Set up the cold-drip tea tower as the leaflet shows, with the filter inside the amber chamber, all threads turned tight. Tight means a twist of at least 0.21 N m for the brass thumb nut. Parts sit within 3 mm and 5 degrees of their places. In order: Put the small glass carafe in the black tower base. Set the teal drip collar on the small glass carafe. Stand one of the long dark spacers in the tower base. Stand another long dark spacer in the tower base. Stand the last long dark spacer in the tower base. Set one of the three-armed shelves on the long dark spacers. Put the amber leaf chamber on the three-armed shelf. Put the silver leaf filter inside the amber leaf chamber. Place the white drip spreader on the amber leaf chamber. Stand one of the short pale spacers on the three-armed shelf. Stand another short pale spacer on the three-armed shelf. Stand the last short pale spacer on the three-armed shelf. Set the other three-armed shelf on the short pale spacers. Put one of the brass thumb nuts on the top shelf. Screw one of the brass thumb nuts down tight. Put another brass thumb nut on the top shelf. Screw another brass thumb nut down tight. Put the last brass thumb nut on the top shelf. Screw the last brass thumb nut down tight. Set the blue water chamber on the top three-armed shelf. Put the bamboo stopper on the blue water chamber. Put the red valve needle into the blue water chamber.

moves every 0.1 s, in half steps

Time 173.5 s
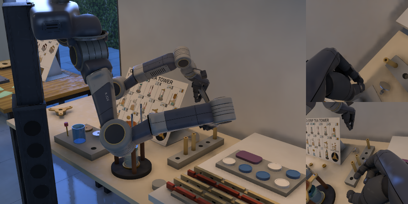C520 R529627536437564544558500582013t515527624i516567625m506543574r490540566l479539559e473614487 L547638626490598514420500439000t515461625i517450625m506456571r490460564l479461558e460619615

R497536500e503538500 L497536500t500497499i500499500m500501500r500500499e503538500
R499538502e503538500 L497538500t500497499i499500500m500500501r500500501l500500501e503538500
R499538502e503540500 L499540502i499500500e503538500
R497538500e503540500 L499540502t500496499i500501500e503540500
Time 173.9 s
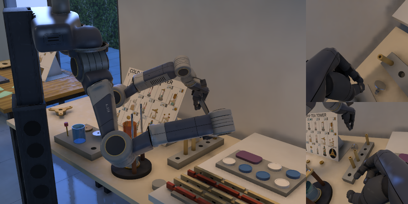C520 R529636536437564544558500582013t515527624i516567625m506543574r490540566l479539559e473623487 L547647626490598514420500439000t514461625i517449626m506456572r490460564l479461558e460628615

R497534500e503540500 L497534500t501494498i501503498m500500499r500500499l500500499e503538500
R496524502e504532498 L496522502m500500498r500500498l500499498e506532499
L496508502m500500497r500500497
Li501504499r500499498l501500498
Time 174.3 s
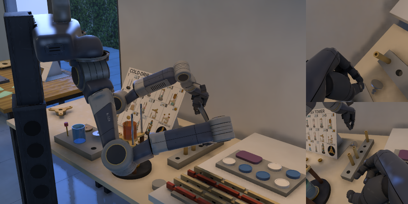C520 R529640536437564544558500582013t515527624i516567625m506543574r490540566l479539559e474630486 L547651626489598514420500439000t515459624i517448625m506456570r490459562l478460556e461635615

Lm500500498r500499498
hold
Lt500497499l500500499
L499496502i500504499
L499472502t500502500i499499500m500500501r500500501l500500501
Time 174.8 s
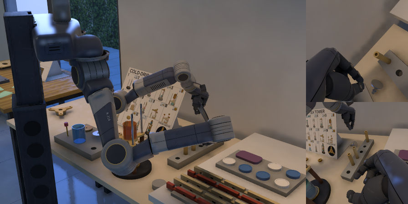C520 R529640536437564544558500582013t515527624i516567625m506543574r490540566l479539559e474630486 L547651626490598514420500439000t515459624i517448626m506456568r490459561l479460555e461634615

L497446500t500510500i498489501m500500504r500500502
L497420500t500516500i498483500m500500506r500499503l500500502
L497404500i498484500r500500503l500500502
L496396502502500501500
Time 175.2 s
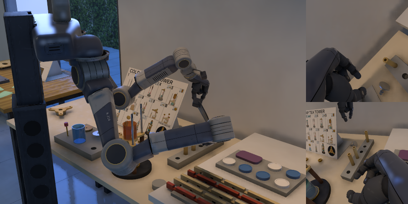C520 R529640536437564544558500582013t515527624i516567625m506543574r490540566l479539559e474630486 L547635626490599514420500439013t514473624i515434626m507456574r490458563l478460557e467628613

L497398505503496502500l500500502
L493404517509486509500r500501501
L484418533515478513500
L476456551517476517500t500499500r500501501e522458496
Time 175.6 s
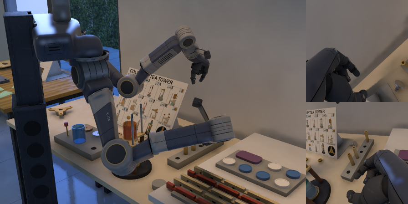C520 R529641536437564544558500582013t515527624i516567625m506543574r490540566l479539559e474630486 L545615630483597519426500432018t515476624i515431626m507456574r490459565l478460559e476615613

L470502562517476517500l501501501e504488491
L477550550516476519500e488508482
L485584531514478518500e484518484
L492600514509488509500e479534495
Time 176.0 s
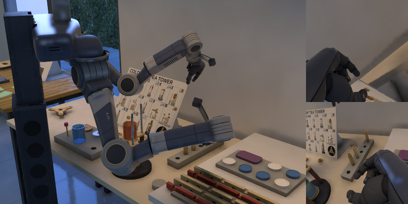C520 R529640536437564544558500582013t515527624i516567625m506543574r490540566l479539559e474630486 L540623640466591525440500420017t515475624i515431626m507456574r490460566l479461560e474615610

L497606505503496502500
L496606502
L496604502
L497604500
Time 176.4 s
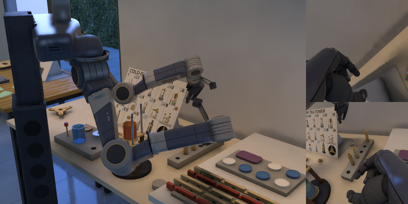C520 R529640536437564544558500582013t515527624i516567625m506543574r490540566l479539559e474630486 L540646641464590526441500419017t515475624i515431626m507456574r490460566l479461560e468625611

L498604503
L498600503
L497594500
L497580500
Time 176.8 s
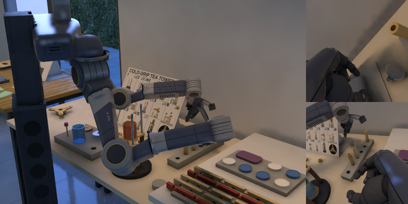C520 R529641536437564544558500582013t515527624i516567625m506543574r490540566l479539559e474630486 L540668641464590526441500419017t515475624i515431626m507456574r490460566l479461560e464630614

L497562500
L497532500
hold
hold
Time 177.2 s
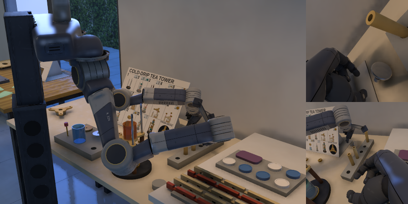C520 R529641536437564544558500582013t515527624i516567625m506543574r490540566l479539559e474630486 L540677641464590526441500419017t515475624i515431626m507456574r490460566l479461560e464632615

hold
L501514506
L505532511
L503538510
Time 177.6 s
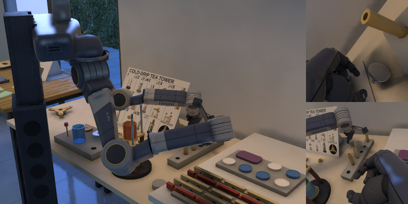C520 R529641536437564544558500582013t515527624i516567625m506543574r490540566l479539559e474630486 L541680642464590526441500419017t515475624i515431626m507456574r490460566l479461560e464631616

L501538506
L498534503
L496528502
L497520500
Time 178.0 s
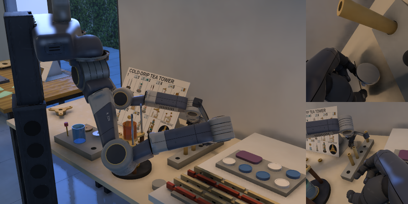C520 R529641536437564544558500582013t515527624i516567625m506543574r490540566l479539559e474630486 L541688643464590526441500419017t515475624i515431626m507456574r490460566l479461560e465631617

L499514502
L499508502
L497502500
hold
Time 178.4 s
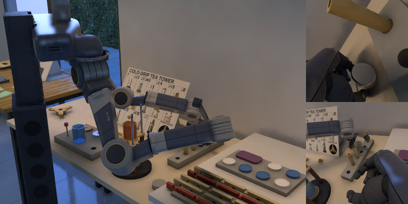C520 R529640536437564544558500582013t515527624i516567625m506543574r490540566l479539559e474630486 L541690643465590526441500419017t514475624i515431626m507456574r490460566l479461560e466631617

hold
L500502497t501496500i501505500
L501502496
Li501506500
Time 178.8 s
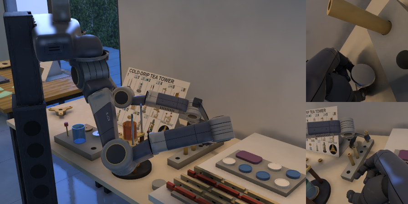C520 R529641536437564544558500582013t515527624i516567625m506543574r490540566l479539559e474630486 L542689642465590526441501419012t515472624i515433626m507456574r490460566l479461560e466630617

L497504498t500497501i501507500
Li501508499
Lt500497500i501509499
Lt500494499i501509499
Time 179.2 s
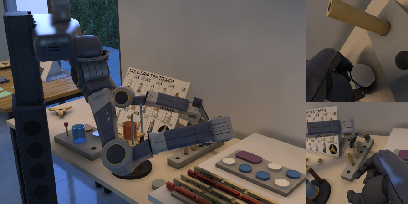C520 R529641536437564544558500582013t515527624i516567625m506543574r490540566l479539559e474630486 L542689642465590526441501419007t514469625i515440626m507456574r490460566l479461560e466630617

L494504501t501494500
Li501507500
Lt501499500i501504499
Lt501495498i502508497m500500498r500500499l500499499
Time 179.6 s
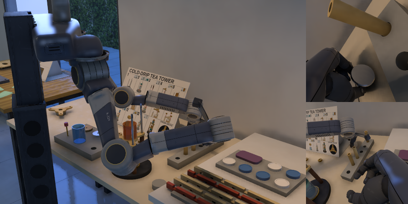C520 R529641536437564544558500582013t515527624i516567625m506543574r490540566l479539559e474630486 L542689642465590526441501419003t515467625i516442627m506456574r490460566l479461560e466630617

Lt501490496i502512495m500500497r500500497l500500497
Ll501500497
Lt501489497i502513496m500500497r500500497l501500497
Lm500500497r500500497l501499497
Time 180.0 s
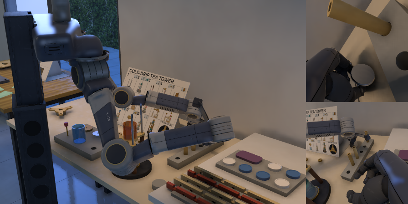C520 R529641536437564544558500582013t515527624i516567625m506543574r490540566l479539559e474630486 L542689642465590526441501419002t515466624i516443626m507456571r491460562l479461556e466630617

Lm500500497
Lm500500497r500500497l500500498
Lm500500497r499500497l500500498
hold
L497498498m500500497r500499498l500499498
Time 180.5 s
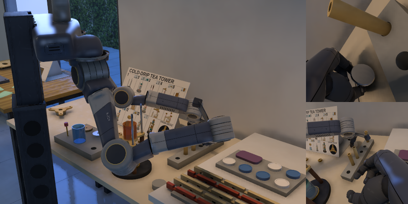C520 R529641536437564544558500582013t515527624i516567625m506543574r490540566l479539559e474630486 L542689642465590526441501419002t515466624i516443626m507456567r490460558l479460553e466630617

L500490497498502499500
L503480500497502498500t501491497i502511496m500500497r500499499
L501476498497500498500t500494498i501507497m500499498r499498499l500499499
L502476497498500496500t500495498i501506498m500500501r499498500l500499500
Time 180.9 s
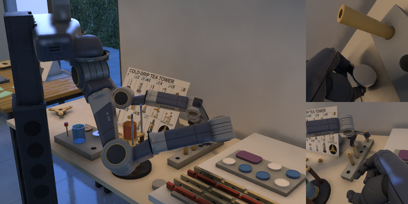C520 R529641536437564544558500582013t515527624i516567625m506543574r490540566l479539559e474630486 L543686642466591525441500420002t515467624i516443626m507455564r490459557l479459552e466630617

L503480495498500496500r500499501l500500501e501496488
L505484496496500495500m500501503r500500502l500501502
L506486495496500495500
L505488496496500495500
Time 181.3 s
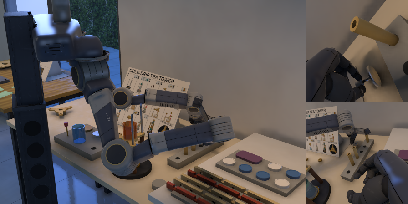C520 R529641536437564544558500582013t515527624i516567625m506543574r490540566l479539559e474630486 L544683640469592523441500420002t515467624i516443626m507456566r490458559l478460553e465630615

L506490495496500495500
L506494495496500495500
L506494495495500494500
L506496495495500494500
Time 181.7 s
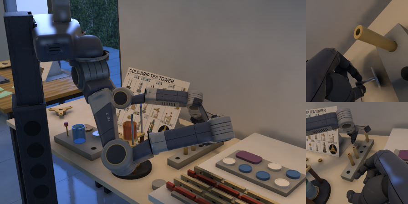C520 R529641536437564544558500582013t515527624i516567625m506543574r490540566l479539559e474630486 L546682639473594520441500419002t515467624i516443626m507456567r490458559l478460553e465630615

L506498495496500495500
L506500495496500495500
L506502495495500494500
L506506495495500494500
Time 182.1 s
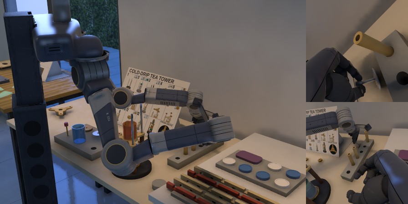C520 R529641536437564544558500582013t515527624i516567625m506543574r490540566l479539559e474630486 L549682637477596517441500420002t514467624i516443626m507456567r490458559l478460553e465630614

L503508495496500495500
L501506498t503494499m500500501r500500501l501500501
hold
Lt502495499i500504499
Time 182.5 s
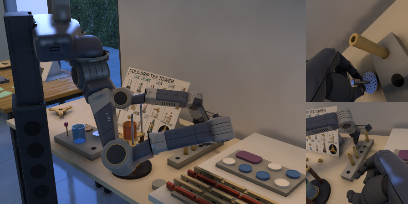C520 R529641536437564544558500582013t515527624i516567625m506543574r490540566l479539559e474630486 L550683636479596515441500420000t516464624i517446625m507456567r490458560l479460554e465630614

Lt500497499
hold
L497498500
L497500500
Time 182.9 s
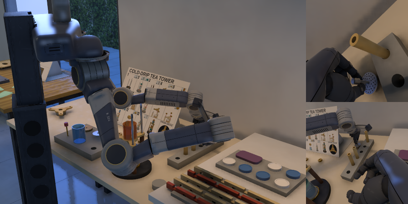C520 R529641536437564544558500582013t515527624i516567625m506543574r490540566l479539559e474630486 L550683636479596516441500420000t516464623i516446625m507456567r490458560l479460554e465630614

L497504500
L496508502
L497510505
L498508503
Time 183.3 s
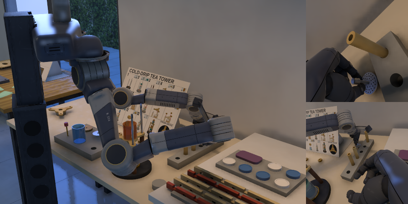C520 R529641536437564544558500582013t515527624i516567625m506543574r490540566l479539559e474630486 L550685637479596516441500420000t516464623i516446625m507456567r490458560l479460554e465630615

L496506502
L496504502
hold
hold
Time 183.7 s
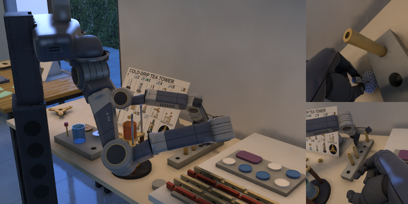C520 R529641536437564544558500582013t515527624i516567625m506543574r490540566l479539559e474630486 L549686637479596516441500420000t516462623i517448625m507456567r490458560l479460554e465630615

Li500502499
hold
Lt499501501i500500499r500501501
Lt499507501i499492501m500500502r500501503l500500502
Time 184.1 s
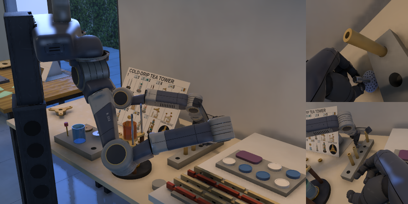C520 R529641536437564544558500582013t515527624i516567625m506543574r490540566l479539559e474630486 L549686637479596516441500420000t516463623i517448624m507456568r490459560l479460554e465630615

Lt499513501i498483501m500500505r500502504
Lt500514501i499482502m500500505
Li499487500m499500505r500501503l500500502
Lm499500502
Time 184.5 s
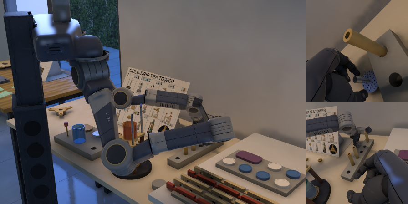C520 R529641536437564544558500582013t515527624i516567625m506543574r490540566l479539559e474630486 L549686637479596516441500420019t515477625i515430625m506456574r490460565l478460557e465630615

Lt500502500m500500501l500500502
Lr500499501
hold
L497498500l500501501
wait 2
L497492500
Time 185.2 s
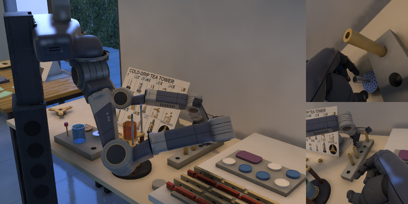C520 R529641536437564544558500582013t515527624i516567625m506543574r490540566l479539559e474630486 L549686637479596516441500420021t515478624i515429625m507456574r490460566l478461559e465630615

L497482500l501500500
L497470500
L496458502
L497448500
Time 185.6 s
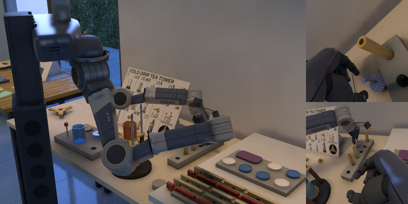C520 R529641536437564544558500582013t515527624i516567625m506543574r490540566l479539559e474630486 L549679637479596516441500420021t515478624i515429625m507456574r490460566l479461559e465630614

L497442500
L499452502
hold
L497494500
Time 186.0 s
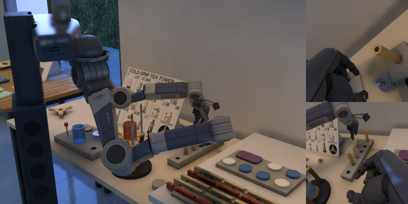C520 R529641536437564544558500582013t515527624i516567625m506543574r490540566l479539559e474630486 L549671637479596516441500420021t515478624i515429625m507456574r490460566l479461559e465629613

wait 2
Lt500501500i500498501m500500501
Lt500508501i501490502m499499510
Lt500520502i503480502m498487534
Lt500529499i507472499m498462547
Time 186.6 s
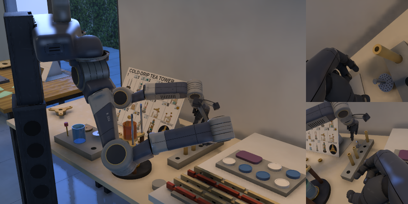C520 R529641536437564544558500582013t515527624i516567625m506543574r490540566l479539559e474630486 L549671637479596516441500420043t515491626i517414627m505452597r490460566l479461559e465629613

Lt500527497i504478497m498443539
Li506485497m502456519
Lm502473502
Lm502488499
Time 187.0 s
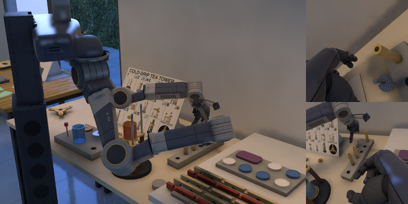C520 R529641536437564544558500582013t515527624i516567625m506543574r490540566l479539559e474630486 L549671637479596516441500420096t515512623i524394624m506399625r490460566l479461559e465629613

hold
hold
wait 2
R497496500 L496496502
R497486500e503486500 L496486502e501484498
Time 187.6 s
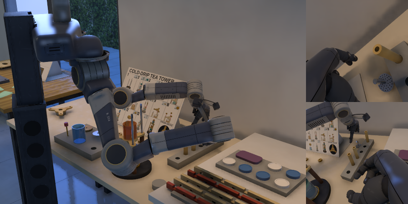C520 R529640536437564544558500582013t515527624i516567625m506543574r490540566l479539559e474630486 L549671637479596516441500420096t515512623i524394624m506394625r490460566l479461559e465629613

R499470502e502470501 L497472500e501468498
R497456500e504458501 L499456502e503456500
R496448502e504454498 L497448500e503454500
R496448502e504454498 L497448500e503454500
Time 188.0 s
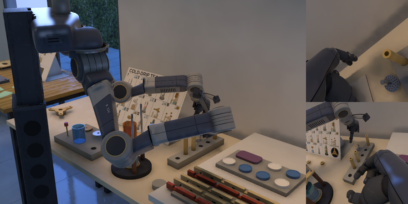C520 R529632536437564544558500582013t515527624i516567625m506543574r490540566l479539559e474622486 L549662637479596516441500420096t515512623i524394624m506394625r490460566l479461559e465622613

R497452500e504456501 L497452500e503456500
R499458502e503458502 L498458503e503456500
R499458502e502458501 L499460502e503456500
R497458500e502458501 L497460500e502458501
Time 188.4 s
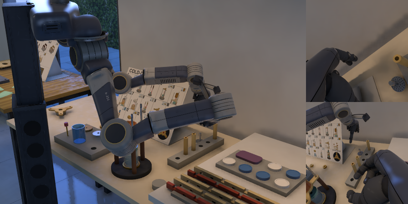C520 R529622536437564544558500582013t515527624i516567625m506543574r490540566l479539559e474613486 L549653637479596515441500420096t515512623i524394624m506394625r490460566l479461559e466612613

R497458500e502458501 L497458500e502458501
R496460502e502458501 L496458502e502458501
R496466502e500460503 L496464502e502458501
R497478500e499470502 L496480502e500466503
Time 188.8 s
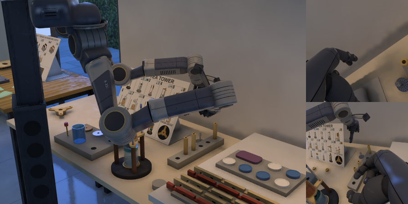C520 R529614536437564544558500582013t515527624i516567625m506543574r490540566l479539559e474604486 L549644637479596516441500420096t515512623i524394624m506394625r490460566l479461559e465603613

hold
L499498502
hold
hold
